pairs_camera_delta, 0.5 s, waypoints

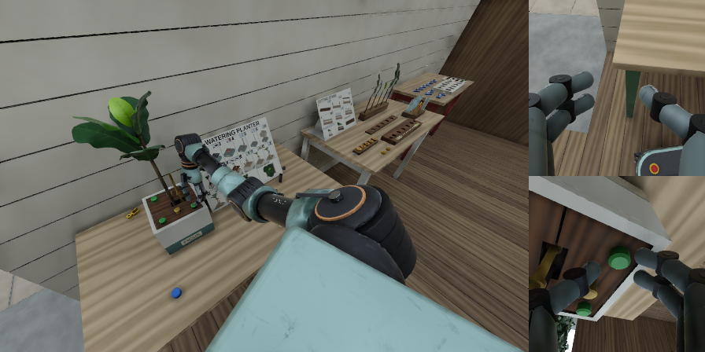R -289 95 770, -10 88 46, 92 27 -30, 31, tips 0 -24 146, 12 24 146, -12 23 146. L -349 564 344, -60 12 79, 69 -41 59, 42, tips 0 30 146, 12 -29 147, -12 -29 146. Base. Head -56 43. Camera 1601, 0 -73 -69

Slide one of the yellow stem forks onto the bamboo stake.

R: position x=+20 y=-12 z=-7 rotation rx=+6.5 ry=-9.3 rz=-7.3 grip=+2 thumb thumb_x=+0 thumb_y=-2 thumb_z=+0 index index_x=+0 index_y=+0 index_z=+0 middle middle_x=+0 middle_y=+0 middle_z=+0 | L: position x=+0 y=+0 z=+0 rotation rx=-0.1 ry=+0.4 rz=+0.4 grip=+1 thumb thumb_x=+0 thumb_y=+0 thumb_z=+0 index index_x=+0 index_y=+0 index_z=+0 middle middle_x=+0 middle_y=+0 middle_z=+0 | base forward=+0 left=+0 turn_left=+0.0 | head pan=+0.7 tilt=-0.1
